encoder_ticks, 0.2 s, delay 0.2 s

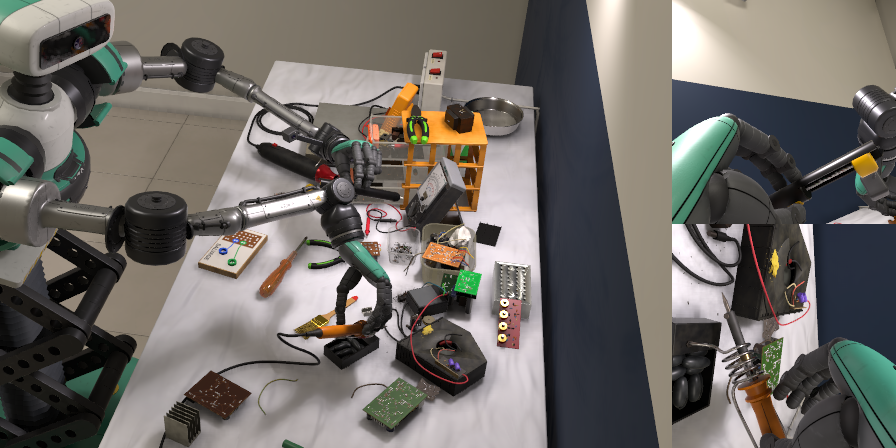R joints 104 6 -102 52 47 -92 34, 685 -156 101, -19 -73 -66, 98 -10 -18, 30, tips 15 24 125, 21 69 126, 4 70 126, -13 70 122, -27 72 110. L joints 80 55 -84 78 30 45 74, 649 147 178, 28 -90 -34, -50 16 -85, 16, tips 14 -29 125, 24 -59 126, 7 -61 126, -10 -42 58, -22 -41 53. Torso joints 153. Base. Camera 787 -1329 1181, -10 80 -59, 99 15 4
3227,2121,892,2644,2588,997,2431,30,15,24,125,21,69,126,4,70,126,-13,70,122,-27,72,110,2963,2675,1091,2934,2385,2562,2887,16,14,-29,125,24,-59,126,7,-61,126,-10,-42,58,-22,-41,53,153,0,0,2048

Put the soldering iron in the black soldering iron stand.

3240,2083,905,2598,2593,987,2407,30,15,24,125,21,69,126,4,70,126,-13,70,122,-27,71,110,2963,2676,1091,2934,2385,2562,2887,1,15,-36,123,24,-56,124,6,-59,124,-10,-42,57,-22,-41,53,153,0,0,2048
